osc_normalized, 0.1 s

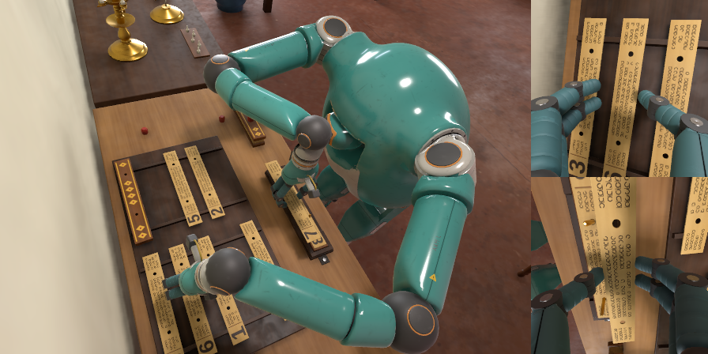R 317 74 83, 3 1 -100, 100 -2 3, 32, tips 0 -25 145, 12 25 146, -12 25 146. L 623 178 62, 25 -36 -90, -97 -8 -23, 42, tips 0 30 145, 12 -29 147, -12 -29 146. Base. Camera 644 445 793, -33 -51 -80, -91 41 11

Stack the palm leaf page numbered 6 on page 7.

[-0.029, 0.000, -0.006, -0.002, 0.007, 0.006, 0.72, 0.000, 0.000, 0.000, 0.000, 0.000, 0.000, 0.000, 0.000, 0.000, 0.000, 0.000, -0.003, 0.020, 0.015, 0.000, 0.32, 0.000, 0.000, 0.000, 0.000, 0.000, 0.000, 0.000, 0.000, 0.000, 0.000, 0.000, 0.000]
